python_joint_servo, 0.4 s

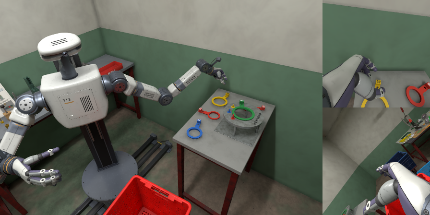R joints 36 41 -15 121 -99 45 -107, 523 -91 1113, -3 100 -7, 100 3 7, 96, tips 15 -12 123, 21 106 124, 4 106 125, -13 107 122, -28 104 102. L joints -5 50 90 74 3 -73 62, 107 941 905, 52 41 -75, 68 -73 7, 33, tips 15 -14 124, 15 -79 125, 6 -43 74, -10 -40 66, -21 -39 59. Torso joints 591. Base. Camera 1060 117 1653, -74 26 -62, 38 92 -7
right.servo_j([0.629, 0.709, -0.267, 2.108, -1.732, 0.778, -1.867])
right.gripper.move(0.096)
right.move_thumb(0.015, -0.012, 0.123)
right.move_index(0.021, 0.106, 0.124)
right.move_middle(0.004, 0.106, 0.125)
right.move_ring(-0.013, 0.107, 0.122)
right.move_little(-0.028, 0.104, 0.102)
left.servo_j([-0.079, 0.873, 1.565, 1.283, 0.060, -1.277, 1.076])
left.gripper.move(0.033)
left.move_thumb(0.015, -0.014, 0.124)
left.move_index(0.015, -0.079, 0.125)
left.move_middle(0.006, -0.043, 0.074)
left.move_ring(-0.010, -0.040, 0.066)
left.move_little(-0.021, -0.039, 0.059)
torso.move(0.591)
base.move(0.000, 0.000, 0.000)

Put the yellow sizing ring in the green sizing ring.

left.servo_j([-0.166, 0.875, 1.739, 1.049, 0.427, -1.040, 0.617])
left.move_middle(0.007, -0.044, 0.074)
